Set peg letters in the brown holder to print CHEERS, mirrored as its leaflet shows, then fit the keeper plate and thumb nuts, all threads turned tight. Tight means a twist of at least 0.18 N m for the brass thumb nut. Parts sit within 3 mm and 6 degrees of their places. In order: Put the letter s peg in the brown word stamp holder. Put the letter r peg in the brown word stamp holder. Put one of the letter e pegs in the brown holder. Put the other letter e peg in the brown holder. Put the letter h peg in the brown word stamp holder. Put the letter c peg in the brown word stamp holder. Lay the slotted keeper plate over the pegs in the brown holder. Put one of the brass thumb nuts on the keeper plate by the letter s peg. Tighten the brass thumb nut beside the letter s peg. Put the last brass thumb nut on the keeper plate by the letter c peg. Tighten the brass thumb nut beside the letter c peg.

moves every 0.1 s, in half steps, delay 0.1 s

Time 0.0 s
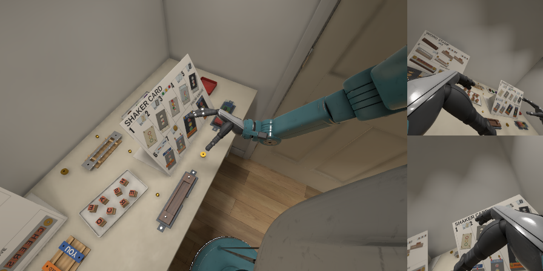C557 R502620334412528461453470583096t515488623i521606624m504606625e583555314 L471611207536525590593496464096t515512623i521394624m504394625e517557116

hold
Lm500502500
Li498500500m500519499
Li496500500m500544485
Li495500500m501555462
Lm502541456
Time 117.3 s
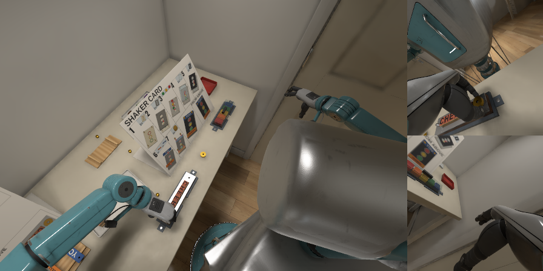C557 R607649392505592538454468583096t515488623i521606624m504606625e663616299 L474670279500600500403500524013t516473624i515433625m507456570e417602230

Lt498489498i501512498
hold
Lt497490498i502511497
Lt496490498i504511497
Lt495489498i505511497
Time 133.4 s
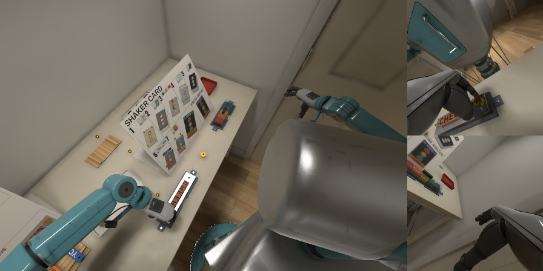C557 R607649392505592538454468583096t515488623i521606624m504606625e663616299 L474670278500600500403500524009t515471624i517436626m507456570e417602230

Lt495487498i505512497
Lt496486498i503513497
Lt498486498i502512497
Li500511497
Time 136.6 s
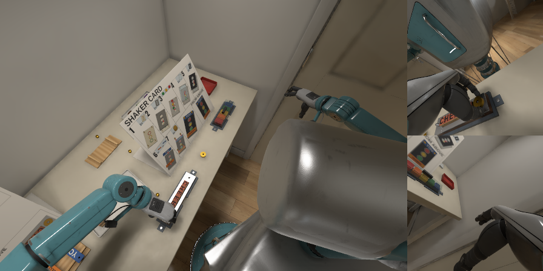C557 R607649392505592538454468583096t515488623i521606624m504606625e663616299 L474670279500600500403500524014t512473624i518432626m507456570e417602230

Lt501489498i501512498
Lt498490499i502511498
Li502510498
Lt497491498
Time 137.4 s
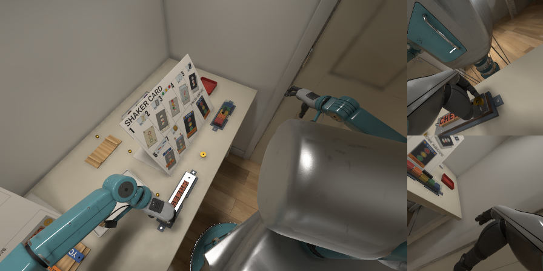C557 R607649392505592538454468583096t515488623i521606624m504606625e663616299 L474670279500600500403500524008t512470624i518436626m507456570e417602230

Lt497486498i503513497
Li501512497
Lt496496500i503503500
Lt496499500i504500500
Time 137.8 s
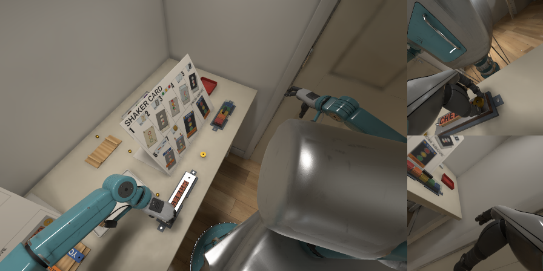C557 R607649392505592538454468583096t515488623i521606624m504606625e663616299 L474670279500600500403500524003t504467625i526441626m507456570e417602230

Lt496501500i505498500
Lt499503499i502496499
Lt505506500i495493500
Lt512508500i488492500
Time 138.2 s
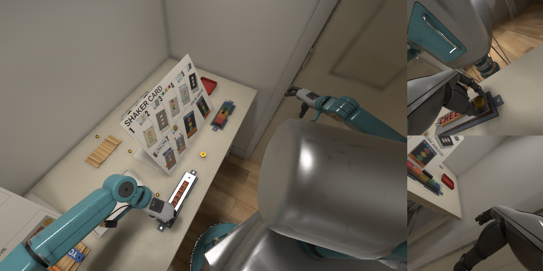C557 R607649392505592538454468583096t515488623i521606624m504606625e663616299 L474670279500600500403500524004t499467625i531440626m507456570e417602230

Lt515507500i485494500
Lt512502500i490499500
Lt507496499i496505499
Lt502490498i500511498
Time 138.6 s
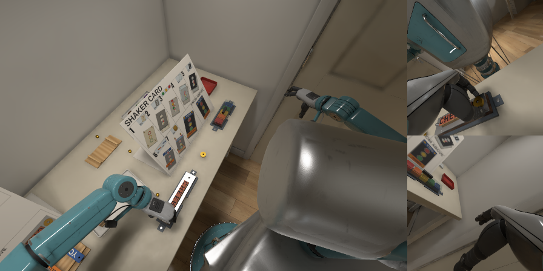C557 R607649392505592538454468583096t515488623i521606624m504606625e663616299 L474670279500600500403500524015t514474625i516432626m507456570e417602230

Lt501488498i501512498
Lt498490498i501511498
Lt497491498i502510498
Lt496490497i503510497
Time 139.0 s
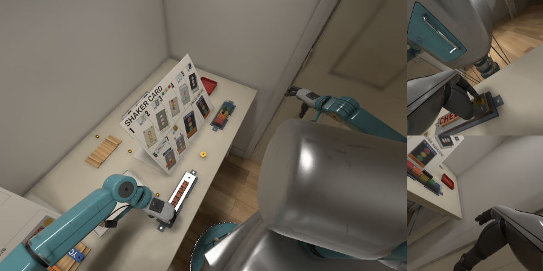C557 R607649392505592538454468583096t515488623i521606624m504606625e663616299 L474670279500600500403500524009t515470625i515436626m507456570e417602230

Lt496489498i505511497
Lt495488498i505511497
Lt496487498i505512497
L500502500t497486498
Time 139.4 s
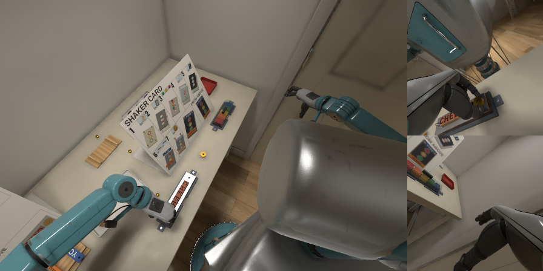C557 R607649392505592538454468583096t515488623i521606624m504606625e663616299 L474670279500600500403500524008t510470625i521437626m507456570e417602230

Lt498486498i502512497
Lt500486498i500512497
Lt496497499i504502500
Lt495500499i505498500
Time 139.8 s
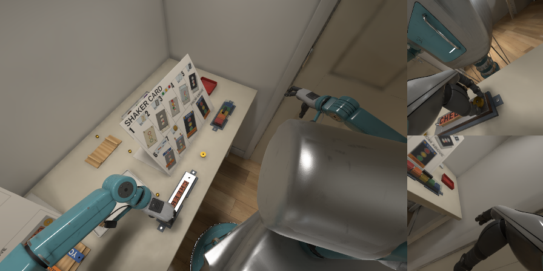C557 R607649392505592538454468583096t515488623i521606624m504606625e663616299 L474670279500600500403500524002t503466625i527442626m507456570e417602230

Lt497502500i504496500
Lt502505500i498494500
Lt510507500i491492500
Lt515507500i485493500
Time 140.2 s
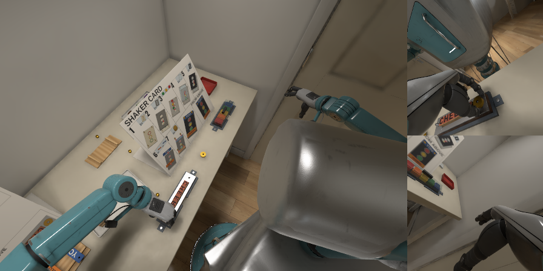C557 R607649392505592538454468583096t515488623i521606624m504606625e663616299 L474670279500600500403500524007t501469625i529437626m507456570e417602230

Lt514504500i488497500
Lt508499499i493502499
Lt504492499i499509499
Lt501488498i501512498
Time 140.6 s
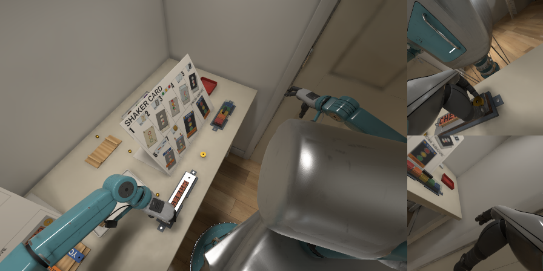C557 R607649392505592538454468583096t515488623i521606624m504606625e663616299 L474670279500600500403500524013t516473624i515433625m507456570e417602230

Lt498490498i501512498
hold
Lt497490497i503511497
Lt496490498i504511497
Lt495489498i505511497
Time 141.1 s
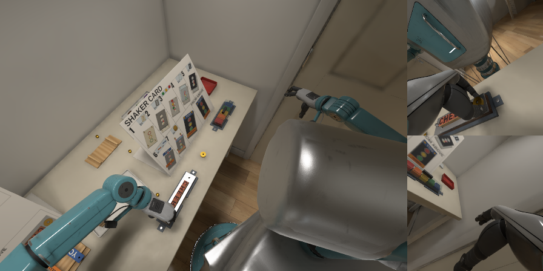C557 R607649392505592538454468583096t515488623i521606624m504606625e663616299 L474670278500600500403500524009t515470624i515436626m507456570e417602230

Lt495487498i505512497
Lt495486498i504512497
Lt497486498i503513497
Lt499486498
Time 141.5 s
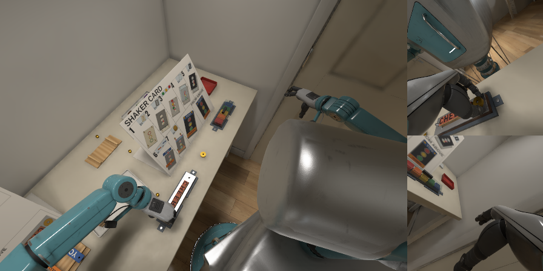C557 R607649392505592538454468583096t515488623i521606624m504606625e663616299 L474670278500600500403500524006t508469625i524439626m507456570e417602230

Lt496496499i503502500
Lt495499499i504499500
Lt495501500i504498500
Lt498503500i500496500
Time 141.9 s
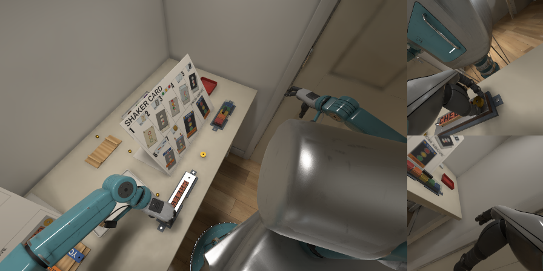C557 R607649392505592538454468583096t515488623i521606624m504606625e663616299 L474670279500600500403500524003t502466625i529441626m507456570e417602230

Lt506506500i493493500
Lt513507500i487492500
Lt515506500i486494500
Lt511502499i491500499
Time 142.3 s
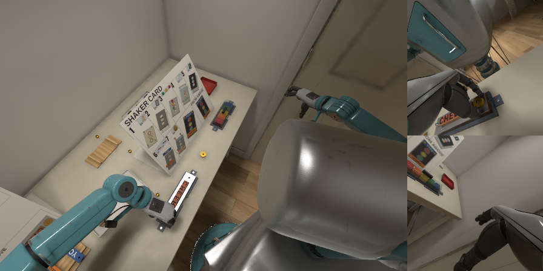C557 R607649392505592538454468583096t515488623i521606624m504606625e663616299 L474670279500600500403500524011t506471625i524434626m507456570e417602230

Lt506495499i497506499
Lt502489498i501511498
Lt500488498i501512498
Lt498490498
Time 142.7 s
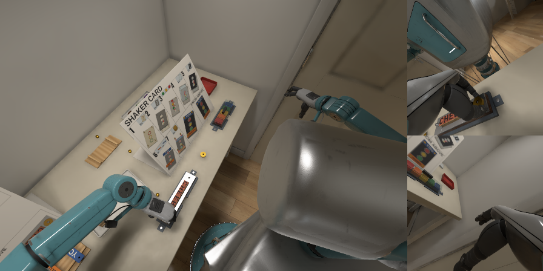C557 R607649392505592538454468583096t515488623i521606624m504606625e663616299 L474670279500600500403500524010t516471624i515435625m507456570e417602230

Lt497491498i502511498
Lt496490497i504511497
Lt495489498i505511497
Lt495488498i505512497
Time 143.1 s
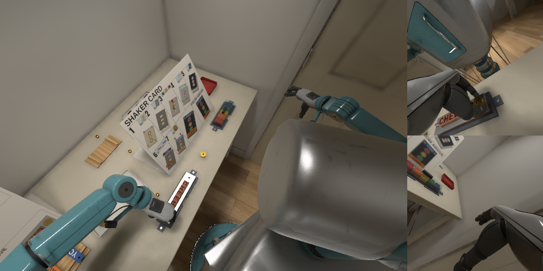C557 R607649392505592538454468583096t515488623i521606624m504606625e663616299 L474670278500600500403500524009t514470625i517436626m507456570e417602230

Lt495487498i504512497
Lt497486498i503512497
Lt499486498i501512497
Li500511497
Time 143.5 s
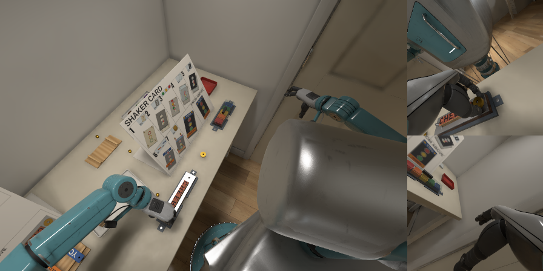C557 R607649392505592538454468583096t515488623i521606624m504606625e663616299 L474670279500600500403500524004t505467625i525440626m507456570e417602230

Lt496498500i504501500
Lt495501500i505498500
Lt497503500i503496500
Lt504506500i497493500
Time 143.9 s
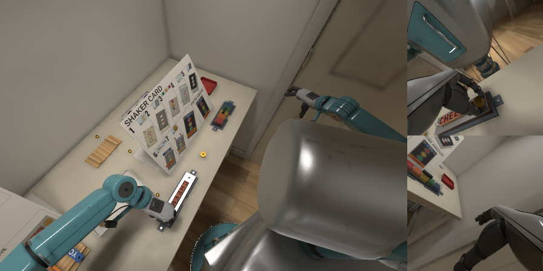C557 R607649392505592538454468583096t515488623i521606624m504606625e663616299 L474670279500600500403500524003t499466625i530441626m507456570e417602230

Lt511508500i489492500
Lt515507499i485494500
Lt513503499i489498500
Lt507497499i494504499
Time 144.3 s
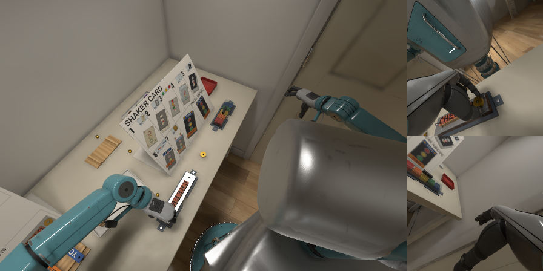C557 R607649392505592538454468583096t515488623i521606624m504606625e663616299 L474670279500600500403500524014t512474625i518432626m507456570e417602230

Lt503491499i500509499
Lt501488498i501512498
Lt498490498i502511498
Lt497491498
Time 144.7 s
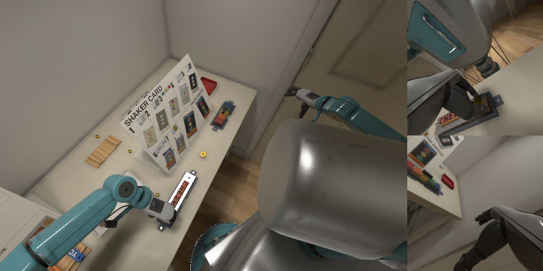C557 R607649392505592538454468583096t515488623i521606624m504606625e663616299 L474670279500600500403500524009t516470624i515436626m507456570e417602230

Lt497491498i503510497
Lt496490498i504511497
Lt496489498i505511497
Lt496487498i505512497
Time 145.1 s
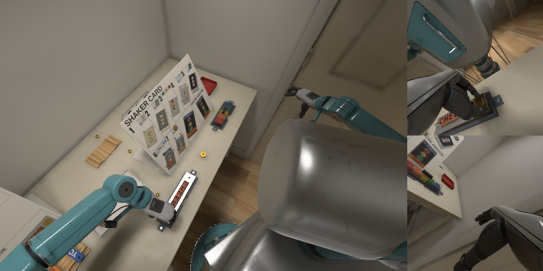C557 R607649392505592538454468583096t515488623i521606624m504606625e663616299 L474670279500600500403500524008t512470625i519437626m507456570e417602230

Lt496486498
Lt498486498i502512497
Li500512497
Lt496497500i503502500
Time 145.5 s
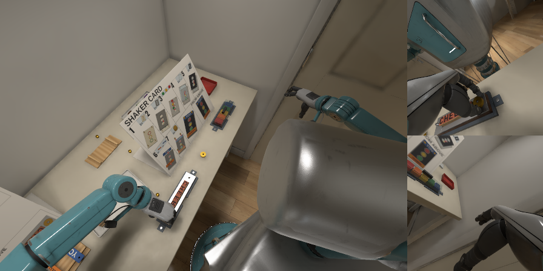C557 R607649392505592538454468583096t515488623i521606624m504606625e663616299 L474670279500600500403500524003t504467625i526441626m507456570e417602230

Lt495500500i504499500
Lt496501500i504497500
Lt501504500i500495500
Lt509507500i493492500
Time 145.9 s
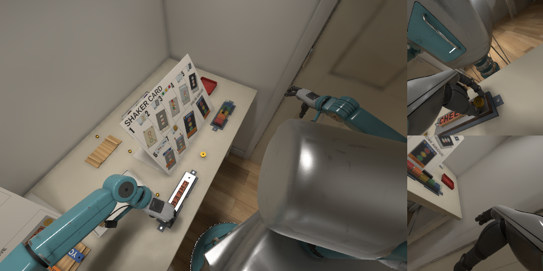C557 R607649392505592538454468583096t515488623i521606624m504606625e663616299 L474670279500600500403500524004t499467625i531440626m507456570e417602230

Lt514508500i486493500
Lt515506499i487495500
Lt510500499i492501500
Lt505493499i498507499
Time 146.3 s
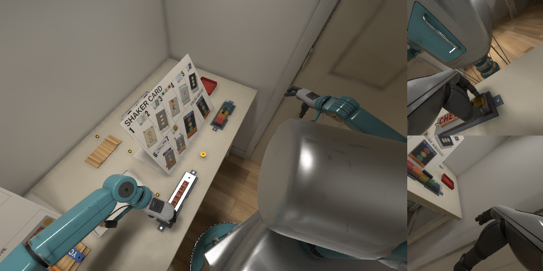C557 R607649392505592538454468583096t515488623i521606624m504606625e663616299 L474670279500600500403500524015t514474625i517432626m507456570e417602230

Lt501489498i500512498
Lt498489498i501512498
hold
Lt497490498i502510497
Lt497490498i504511497
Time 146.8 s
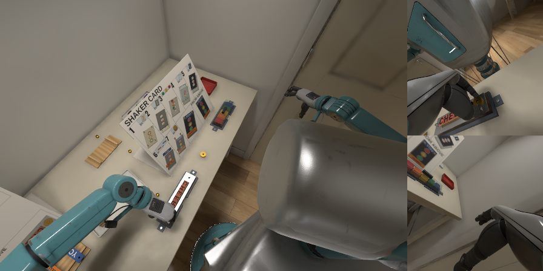C557 R607649392505592538454468583096t515488623i521606624m504606625e663616299 L474670278500600500403500524009t515470624i515436626m507456570e417602230

Lt495489498i505511497
Lt495488498i505511497
Lt495487498i504512497
Lt497486498i503513497
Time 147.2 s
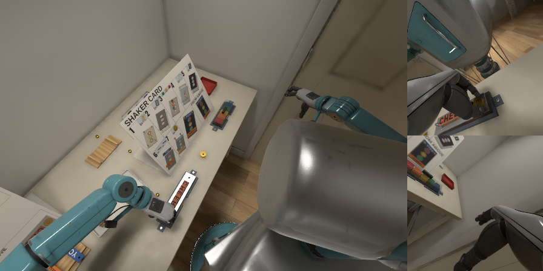C557 R607649392505592538454468583096t515488623i521606624m504606625e663616299 L474670279500600500403500524008t510470625i521437626m507456570e417602230

Lt499486498i502512497
Lt496496499i504503499
Lt496499500i504499500
Lt495501500i504497500
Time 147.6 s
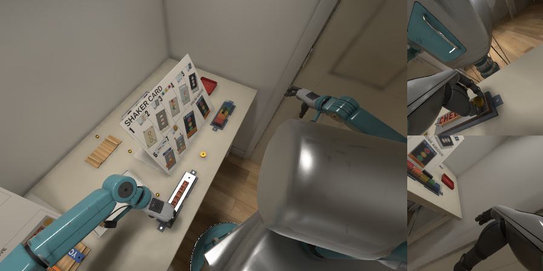C557 R607649392505592538454468583096t515488623i521606624m504606625e663616299 L474670279500600500403500524002t503466625i527442626m507456570e417602230

Lt498502500i501496500
Lt505505499i495493500
Lt512507499i488493500
Lt515507499i485494500
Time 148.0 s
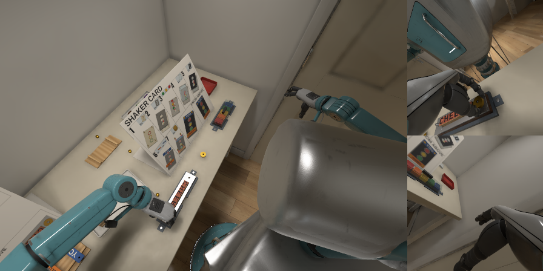C557 R607649392505592538454468583096t515488623i521606624m504606625e663616299 L474670279500600500403500524006t501468625i529437626m507456570e417602230

Lt512503500i490499500
Lt506496499i496505499
Lt502490499i500511499
Lt501488498i502512498
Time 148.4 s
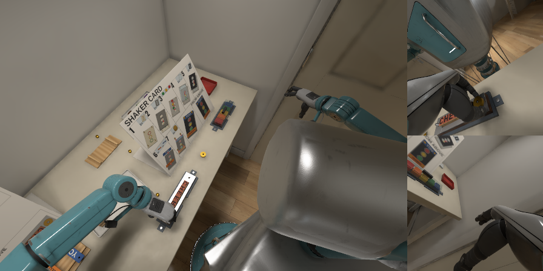C557 R607649392505592538454468583096t515488623i521606624m504606625e663616299 L474670279500600500403500524013t516473624i515433626m507456570e417602230

Lt498490498
Lt497490498i502510497
Lt496490498i503511497
Lt496489498i504511497
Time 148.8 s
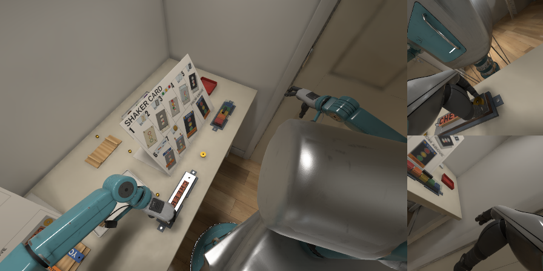C557 R607649392505592538454468583096t515488623i521606624m504606625e663616299 L474670279500600500403500524009t516470624i516436626m507456570e417602230

Lt495488498i504511497
Lt495487498i504512497
Lt496486498i503513497
Lt498486498i502513497
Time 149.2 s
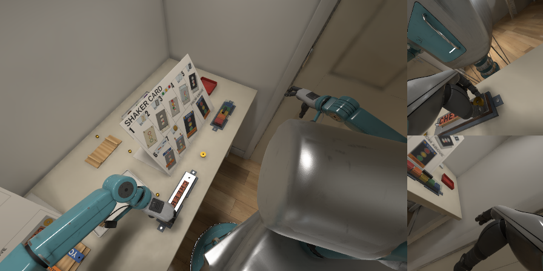C557 R607649392505592538454468583096t515488623i521606624m504606625e663616299 L474670278500600500403500524007t509469625i522438626m507456570e417602230

hold
Lt495497499i503501499
Lt494500499i505498499
Lt496501500i504497500
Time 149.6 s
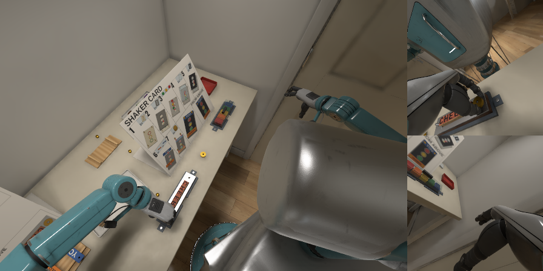C557 R607649392505592538454468583096t515488623i521606624m504606625e663616299 L474670278500600500403500524002t503466625i527441626m507456570e417602230

Lt502505500i499495500
Lt510507500i491493500
Lt515507500i485493500
Lt513504499i487497500
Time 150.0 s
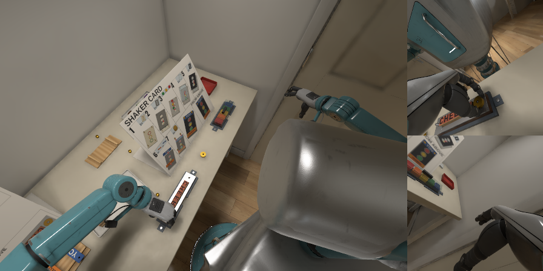C557 R607649392505592538454468583096t515488623i521606624m504606625e663616299 L474670279500600500403500524009t503470625i527436625m507456570e417602230

Lt508499499i493502500
Lt504492499i499509499
Lt501489498i501512498
Lt498490498i501511498
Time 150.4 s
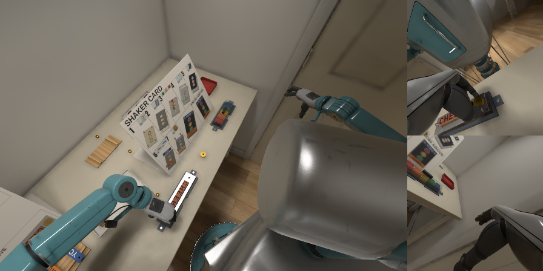C557 R607649392505592538454468583096t515488623i521606624m504606625e663616299 L474670279500600500403500524011t516472624i515434626m507456570e417602230

hold
Lt497490498i503511497
Lt496489498i504511497
Lt495489498i505511497
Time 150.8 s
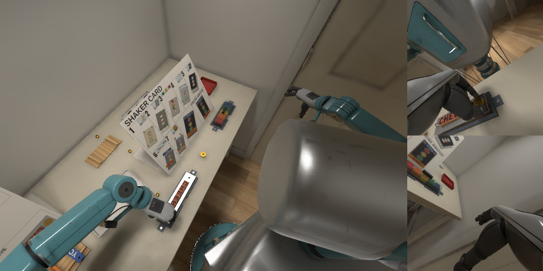C557 R607649392505592538454468583096t515488623i521606624m504606625e663616299 L474670278500600500403500524009t515470624i515436626m507456570e417602230

Lt496487498i505512497
Lt497487498i505512497
Lt498486498i503513497
hold
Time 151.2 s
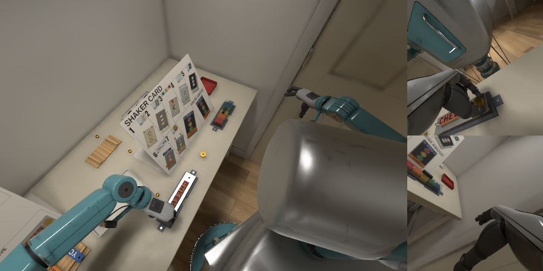C557 R607649392505592538454468583096t515488623i521606624m504606625e663616299 L474670279500600500403500524006t507468625i524439626m507456570e417602230

Lt496497500i502502500
Lt496500500i504499500
Lt495501500i504498500
Lt500504500i501496500
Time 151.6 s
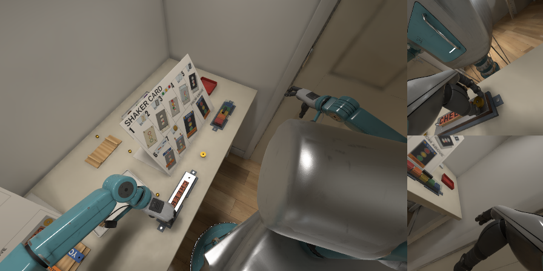C557 R607649392505592538454468583096t515488623i521606624m504606625e663616299 L474670279500600500403500524002t501466625i528441626m507456570e417602230

Lt507507500i494493500
Lt514508500i487492500
Lt515506500i486494500
Lt511501499i491500499
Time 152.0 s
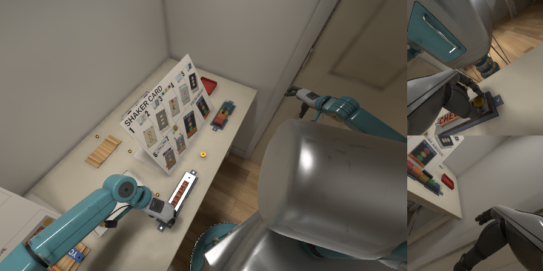C557 R607649392505592538454468583096t515488623i521606624m504606625e663616299 L474670279500600500403500524011t506472625i524434626m507456570e417602230

Lt505494499i497506499
Lt501489498i500511498
Lt500488498i501512498
Lt498491498
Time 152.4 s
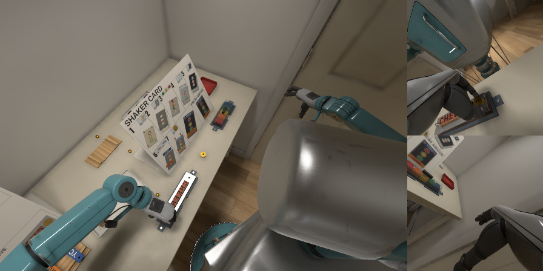C557 R607649392505592538454468583096t515488623i521606624m504606625e663616299 L474670279500600500403500524009t516470624i515435625m507456570e417602230

Lt497491498i502510498
Lt496490497i504511497
Lt495489497i505511497
Lt495488498i505512497
